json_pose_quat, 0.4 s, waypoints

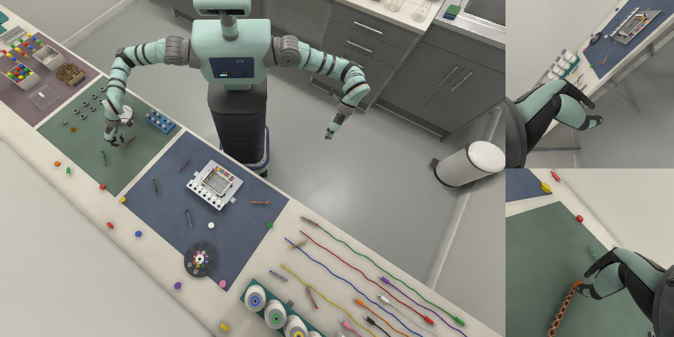R 352 -574 43, 0 0 -100, 74 -67 0, 8, tips 13 24 104, 13 53 105, 5 37 62. L 398 403 193, 0 0 -100, -88 48 0, 8, tips 13 -24 105, 13 -54 105, 6 -36 62. Base. Camera 890 112 1012, -38 -2 -92, -1 100 -2
{"right": {"position": [0.352, -0.574, 0.043], "rotation": [0.001, -0.914, -0.405, 0.002], "gripper": 0.008, "thumb": [0.013, 0.024, 0.104], "index": [0.013, 0.053, 0.105], "middle": [0.005, 0.037, 0.062]}, "left": {"position": [0.398, 0.403, 0.193], "rotation": [0.001, -0.510, 0.860, 0.000], "gripper": 0.008, "thumb": [0.013, -0.024, 0.105], "index": [0.013, -0.054, 0.105], "middle": [0.006, -0.036, 0.062]}, "base": [0.000, 0.000, 0.000]}

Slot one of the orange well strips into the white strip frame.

{"right": {"position": [0.351, -0.575, 0.025], "rotation": [0.001, -0.914, -0.405, 0.001], "thumb": [0.013, 0.025, 0.104], "index": [0.013, 0.054, 0.105]}, "left": {"gripper": 0.009, "thumb": [0.013, -0.024, 0.104], "index": [0.013, -0.055, 0.105]}}
